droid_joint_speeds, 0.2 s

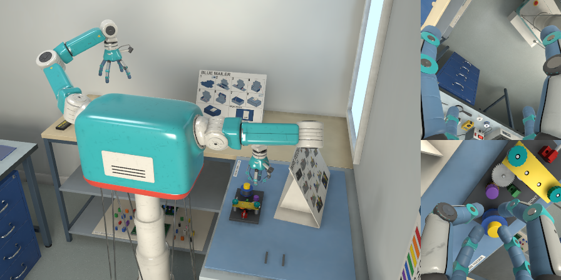R joints 16 95 -47 137 -110 65 147, 245 -403 140, 0 0 -100, 7 100 0, 27, tips 0 -20 123, 20 0 123, 0 21 123, -21 0 123. L joints 91 73 -55 100 -69 112 -37, 415 309 486, 0 0 -100, 0 -100 0, 126, tips 0 73 123, 73 0 123, 0 -73 123, -73 0 123. Torso joints 601. Base. Camera -1226 -599 1175, 84 23 -49, 26 -96 0

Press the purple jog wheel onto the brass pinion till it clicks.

[0.13, 0.36, 0.21, 0.16, 0.50, 0.00, -0.11, 0.78, 0.000, 0.000, 0.000, 0.000, 0.000, 0.000, 0.000, 0.000, 0.000, 0.000, 0.000, 0.000, 0.00, 0.00, 0.00, 0.00, 0.00, 0.00, 0.00, 0.00, 0.000, 0.000, 0.000, 0.000, 0.000, 0.000, 0.000, 0.000, 0.000, 0.000, 0.000, 0.000, 0.000, 0.000, 0.000, 0.00]
